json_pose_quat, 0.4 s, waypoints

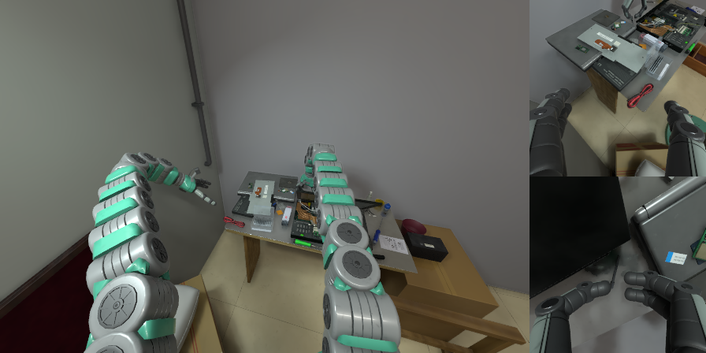R 795 -524 22, 6 5 -100, 85 51 8, 16, tips 0 -17 130, 12 16 130, -12 16 130. L 807 -12 161, 7 -70 -71, -99 -10 0, 126, tips 0 75 145, 12 -74 147, -12 -74 147. Camera 34 -28 750, 79 -26 -56, -32 -95 0
{"right": {"position": [0.795, -0.524, 0.022], "rotation": [0.015, 0.492, 0.870, 0.040], "gripper": 0.016, "thumb": [0.000, -0.017, 0.130], "index": [0.012, 0.016, 0.130], "middle": [-0.012, 0.016, 0.130]}, "left": {"position": [0.807, -0.012, 0.161], "rotation": [0.257, 0.687, -0.618, 0.283], "gripper": 0.126, "thumb": [0.000, 0.075, 0.145], "index": [0.012, -0.074, 0.147], "middle": [-0.012, -0.074, 0.147]}}

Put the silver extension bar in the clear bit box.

{"right": {"position": [0.794, -0.522, 0.001], "rotation": [0.014, 0.488, 0.872, 0.040], "gripper": 0.015, "thumb": [0.000, -0.018, 0.130], "middle": [-0.012, 0.015, 0.131]}, "left": {"position": [0.808, -0.012, 0.161]}}
